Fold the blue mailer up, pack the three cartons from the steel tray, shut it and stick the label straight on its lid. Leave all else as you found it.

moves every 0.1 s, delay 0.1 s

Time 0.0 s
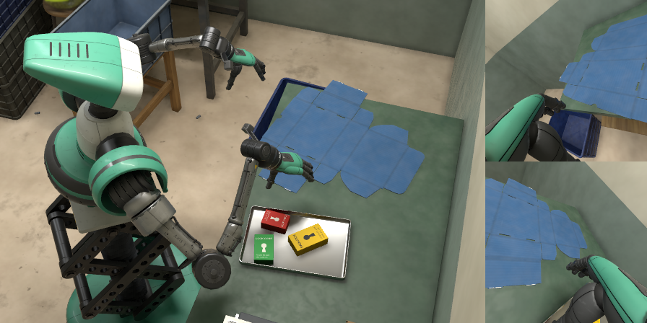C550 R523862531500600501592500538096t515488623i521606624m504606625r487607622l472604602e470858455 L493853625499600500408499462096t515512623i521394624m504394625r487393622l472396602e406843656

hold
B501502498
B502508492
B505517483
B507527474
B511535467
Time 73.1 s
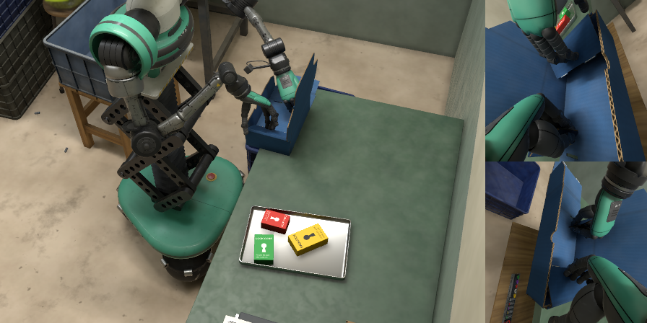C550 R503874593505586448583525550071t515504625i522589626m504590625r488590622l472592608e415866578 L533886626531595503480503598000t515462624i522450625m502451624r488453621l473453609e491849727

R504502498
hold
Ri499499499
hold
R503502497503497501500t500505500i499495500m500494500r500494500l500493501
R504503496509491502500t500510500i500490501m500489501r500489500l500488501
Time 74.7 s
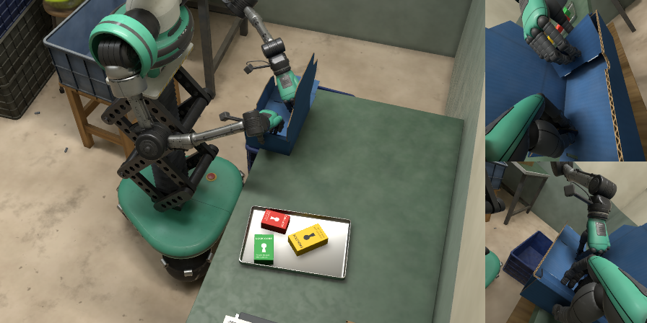C550 R509879590509599510536488593034t516521624i521568625m504571625r488566622l472568609e423862571 L533886626531595503480503598000t515462624i522450625m502451624r488453621l473452609e491849727

R508513500482501484500t499511498
R509511500485501482500t498512498i500496500
R511509497489501483500t498512498m500499500
R514507495492500484500t498513497i500496499
R515506495494500487500t498514497i500494499m500497500r500499500l500499500
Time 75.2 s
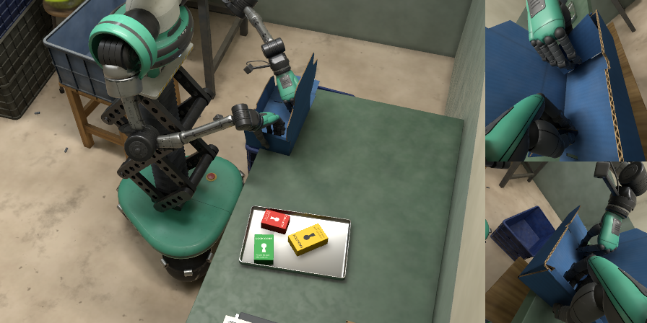C550 R513883589534593487536500593029t517524624i521566625m504569624r488565622l472566609e414864571 L533886626531595503480503598000t515462624i522450625m502451624r488453621l473452609e491849727

R515504495495500489500t498512498r500498500
R512503497497500492500t498509499i500497500m500499500
Rt498506499i499500500m500501500e498502505
R505502500t498504499i499501500
Rt498502499i500501500
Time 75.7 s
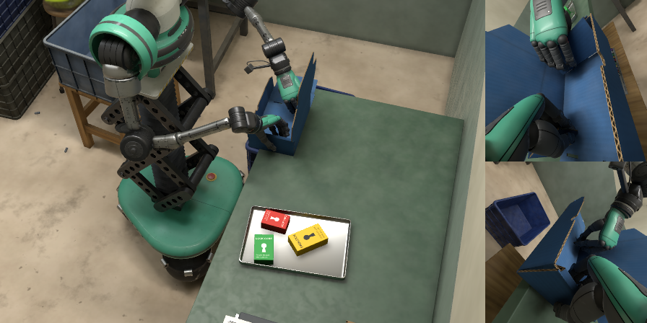C550 R517884587547587482536500593027t516524624i521565625m504567624r488563622l472565609e410865571 L533886626531595504480503598000t515462624i522450626m502452624r488453620l472452609e491849727

Ri500501500m500501500
R504502500t498502500m500501501
Rt498502500
Rt499501500
hold
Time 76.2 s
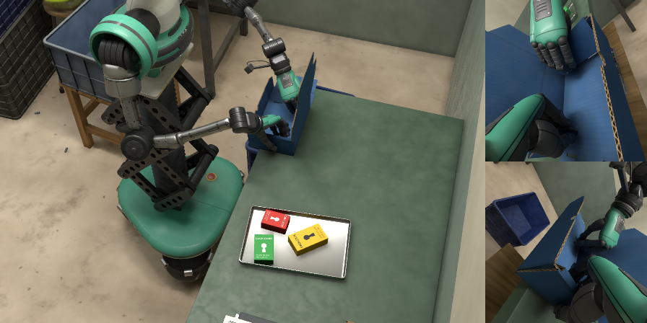C550 R518884587547586482536500593030t515523624i521567625m504568625r488563622l472565609e411865572 L533886626530595504480503598000t515462624i522450626m502452624r488453620l472452609e491849727

hold
R502501498500498500500t500506499i500499500
R501501497500497500500t501518496i500493499m500497499
R499501495500497500500t502531490i500486496m500493497
R499501494500496500500t502530489i499484495m500493497
Rt503529489i499483494m500493498r500498500l500497500
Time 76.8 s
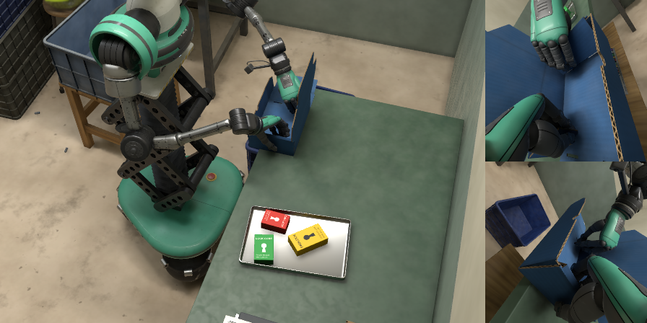C550 R518884586548586483534500594022t515529623i521565625m504565624r488563622l472565609e410865571 L533886626530595504480503598000t515462624i522450626m502452624r488453620l472452609e491849727

R501499500i499482494m500494499r500497500l500496500
R501498501t503524491i499482494m501494499r500497500
R501497502t503526489i499481493m501493498r500497500l501497500
R501496502t504528488i499481493m501493498r500497500l501497500 L499513502
R502495502t504529487i500480492m500492497r500496500l500497500 L499510502
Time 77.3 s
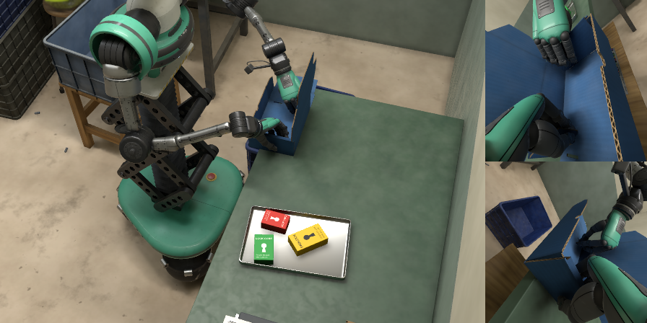C550 R517884584548586484531500595010t515535622i520560625m504560623r488560622l472561609e410864570 L533886626531595504480503598000t515462624i522450626m502452624r488453620l473452609e491849727

R502494502t504531486i500479492m500491497r501494498l500497500 L499504501
Rt504531485i499479491r501494497 L499498501
Rr501494497 L499497500
Ri497481491r500495498
L498499499
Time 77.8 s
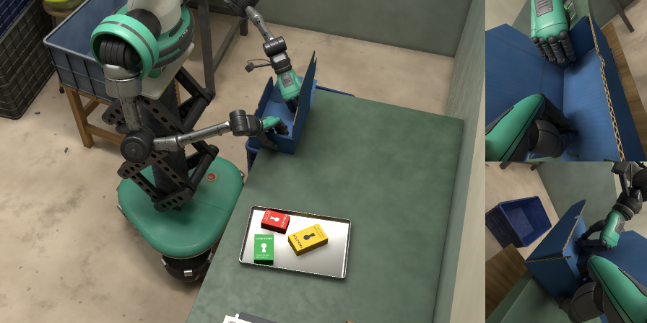C550 R517883584548586484531500595006t515536623i520557625m504558624r488557622l472557610e410864569 L534885626529596505480501598000t515462624i522450626m502452624r488453621l473452609e491849727

hold
hold
hold
R501500501498499495500t501528487i492484492
R502501500496499489500t501524490i492486494m500495497r500497499
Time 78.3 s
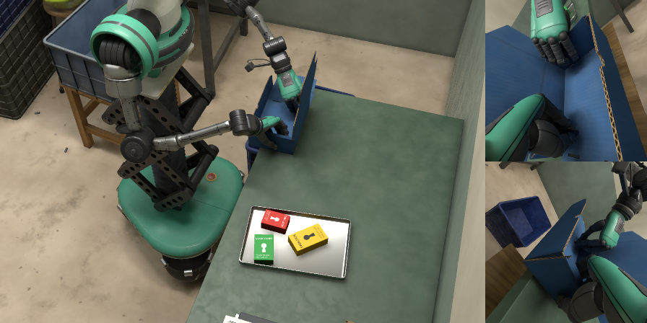C550 R517883584548586484531500595006t517536623i528556625m505557624r488556621l472557609e410864570 L533885626529596505480501598000t516462624i522450626m502452624r488453620l472452609e491849727

R503502500494500482500t500520493i494488495m500496498
R504502500493500478500t502517494i498489496 Lt504462479l501500500
R504502500494500481500t503516495i499491497m500496498e476503512
R503503500496500487500t503516494i499493497m500497498e485502510
R502506501498500493500t503516495r501497499
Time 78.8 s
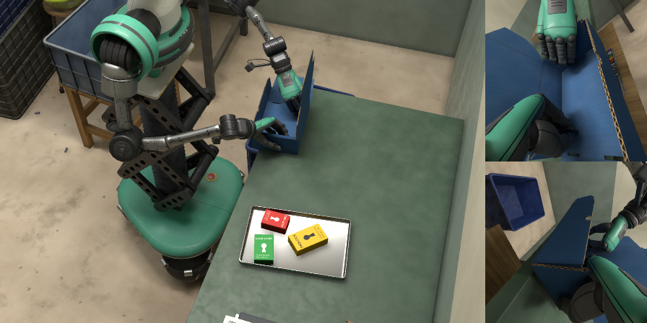C550 R520883583569569478531500595008t515534624i521556625m504557624r487557622l472557609e400865573 L533885626529596505480501598000t516462624i522450626m502452624r488454620l474452609e491849727

R501510501t503515495i500494498m500498499r501498499
R500512501 Li496525487r500501500l498500500
R499515502i500495499
R500516502t503514496i500495498
R500516501t503515495i500494497m500500501
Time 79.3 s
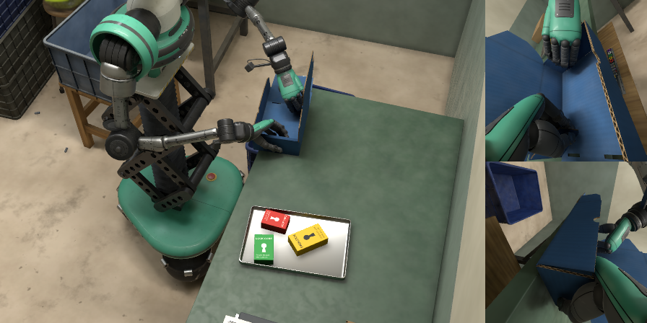C550 R520885583573564477531499595008t513534623i521556625m504557623r488556621l472557609e398865574 L533885627529596505480501598000t516462624i522449626m502452624r488454621l472452609e491849727

Lr501502499l501500500
R500515501i500495498
hold
Rm500499499
hold
R500515502t503507498i500497499m500500499r500499500
R501517502t501500500i500499500m500500501r500499500
R501518502t500499500i500501500m500501501r500501500l500501500
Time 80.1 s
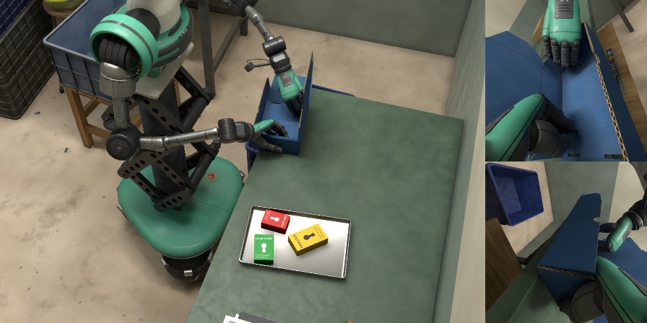C550 R520886583572565477531500595008t511534623i521556624m504557624r488556621l472557609e399866574 L533885627529596505480501598000t516462624i522449626m502452624r489454621l473452609e491849727

R501518502t500499500i500502500m500502501r500502500l500502500 Lt503463479r500502499
Rt501499500i500503500m500503500r500503500l500503500
R502517501t501499500i500503500m500503500r500503500l500504500
Rt503496500i500507500m500507500r500509500l500509500
R503516500498500495500t504495500i500508500l500510500
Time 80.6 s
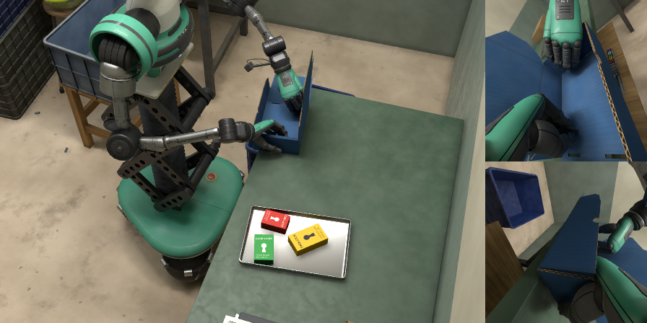C550 R520886584570567478531499595016t511530624i521560624m504560625r488559621l472560609e399866573 L533885627529596505480501598000t516462624i522449626m502452624r488454620l473452609e491849727

R503516500t505495501i500509501
Ri500507501m500502501
Rt503498501r500501500
Rt501502500r500499500l500498500
Rt500508499i500499500m500499499r500496500l500495500
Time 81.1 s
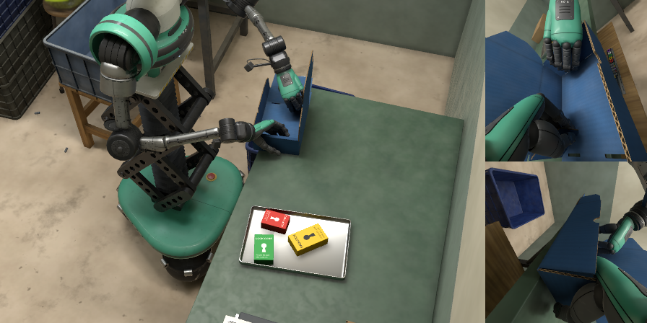C550 R520886584570567478530500595030t516523625i521569625m504567626r488567622l472570609e399866573 L533885627529596505480501598000t516462624i522449626m502452624r488454620l473452609e491849727

R502515500i500498500r500497500l500497500
R502511501499498496500t500501500i500499500m500499500r500501500l500501500 L500504498
R501505501499495497500t501494501i500501500m500501501r500504500l500504500 L500509498
R501498501499493499500t501493501i500502500m500502501r500504500l500505500 L500514498
R500492501500493501500t500494500i500503500m500503500r500504500l500504500e506498492 L500516499t502463480
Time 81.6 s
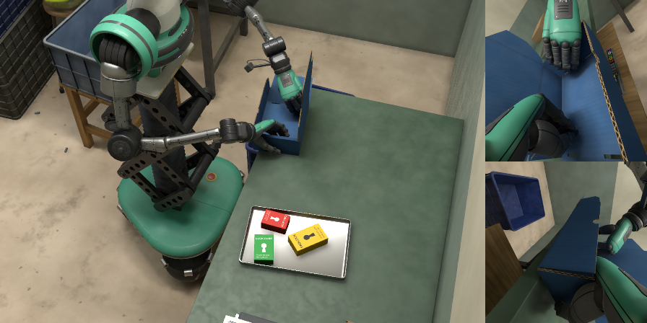C550 R520886585570569480527500596028t516526624i520569625m504567626r488567622l472569610e400865572 L533886627529596504480502598000t516462624i522449626m502452624r488454620l473452609e491849727

R502490501502495507500t500496500i500502500m500503500r500503500l500504500e515498493 L500516500t505463480
R504492501504498513500i500502500
R508495501505499518500t500499500i500501500m500503500r500503500l500503500
R509497500505500521500t499501500i500499500
R509498499503500517500l500501500
